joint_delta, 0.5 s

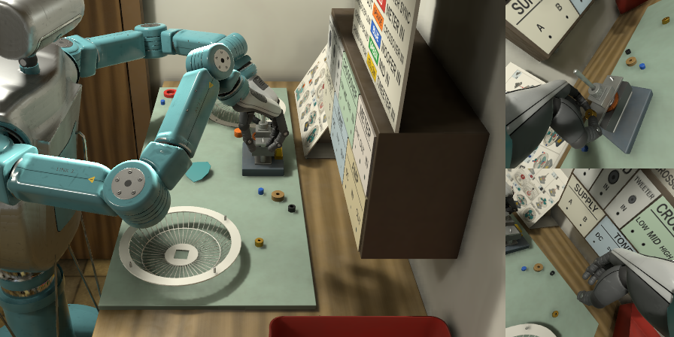R joints 102 24 -58 93 60 -97 45, 601 -92 1047, 0 0 -100, 97 23 0, 24, tips 15 28 124, 24 66 125, 6 66 126. L joints 92 55 -72 96 75 -62 15, 614 255 900, 0 -1 -100, -89 45 0, 4, tips 19 -33 106, 18 -62 108, 7 -44 65. Torso joints 192. Base. Camera 572 -1145 1671, 1 84 -54, 100 -1 1

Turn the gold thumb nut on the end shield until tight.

R500500500500500500500501t500500500i500500500m500500500 L498501502501502502494496t501477486i506524483m500499498 B500500500
